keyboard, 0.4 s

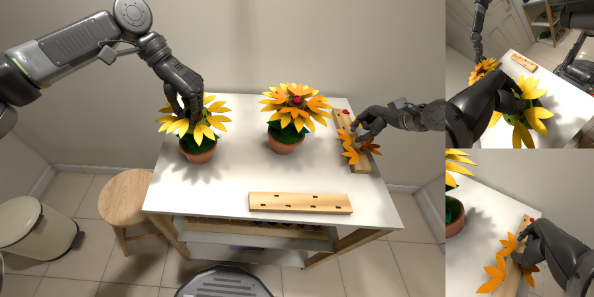R 413 487 431, -29 96 2, 7 0 100, 17, tips 15 24 125, 15 69 126, 7 44 74, -10 41 66, -22 39 59. L -91 360 373, -2 99 -10, -93 2 37, 1, tips 15 -35 124, 16 -59 125, 7 -44 72, -10 -40 64, -22 -39 58. Base. Head 5 49. Camera 1357, 0 79 61, 100 1 0

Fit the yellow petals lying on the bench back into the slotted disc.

R> x1 L> a1 f5 w2 k1 x1
